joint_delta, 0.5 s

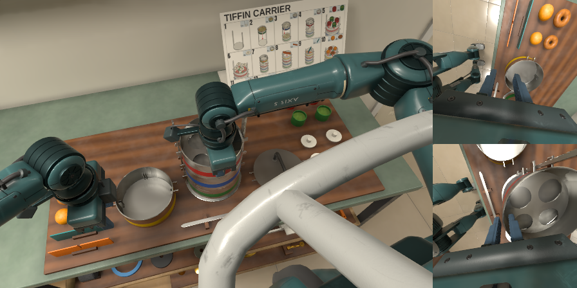R joints 101 15 -98 97 -81 84 -3, 420 -5 192, 1 -1 -100, 99 -12 1, 18. L joints 123 56 -124 118 103 -76 -42, 397 247 195, 0 -1 -100, 99 -12 0, 36. Torso joints 452. Base. Camera 129 99 748, 52 -18 -83, -35 -94 -2

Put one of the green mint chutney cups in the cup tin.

R539644525612521508615500 L500500500500500500500500 B500500500
